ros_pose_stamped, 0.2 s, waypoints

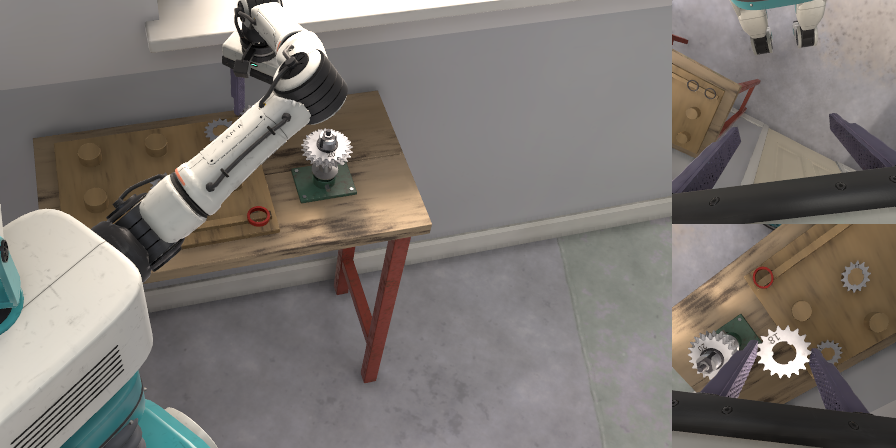R 208 -672 184, 1 0 -100, 98 19 1, 74. L 371 -37 394, 0 0 -100, 0 100 0, 128. Camera -546 210 1403, 32 -51 -80, -79 -61 7
right_pose: {position: {x: 0.2081, y: -0.6724, z: 0.1841}, orientation: {x: 0.635, y: 0.772, z: 0.003, w: 0.002}}
right_gripper: {position: 0.0745}
left_pose: {position: {x: 0.3707, y: -0.0369, z: 0.3944}, orientation: {x: 0.000, y: -1.000, z: 0.001, w: 0.000}}
left_gripper: {position: 0.1280}

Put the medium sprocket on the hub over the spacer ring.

right_pose: {position: {x: 0.1663, y: -0.7018, z: 0.1851}, orientation: {x: 0.629, y: 0.778, z: -0.001, w: 0.000}}
right_gripper: {position: 0.0618}
left_pose: {position: {x: 0.3708, y: -0.0372, z: 0.3944}, orientation: {x: 0.000, y: -1.000, z: 0.000, w: 0.000}}
